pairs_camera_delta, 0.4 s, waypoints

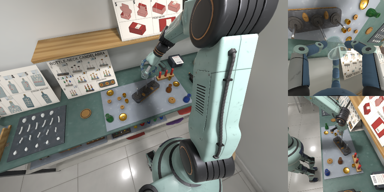R 10 -156 695, -44 55 71, -88 -11 -46, 48, tips 0 -32 146, 27 16 146, -28 15 146. Base. Head -20 57. Camera 746, 0 -54 -84

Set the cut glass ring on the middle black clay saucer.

position x=+13 y=-3 z=+10 rotation rx=+0.0 ry=+0.7 rz=+0.1 grip=-15 thumb thumb_x=+0 thumb_y=+10 thumb_z=-3 index index_x=-15 index_y=-6 index_z=-5 middle middle_x=+15 middle_y=-6 middle_z=-5 | base forward=+0 left=+0 turn_left=+0.0
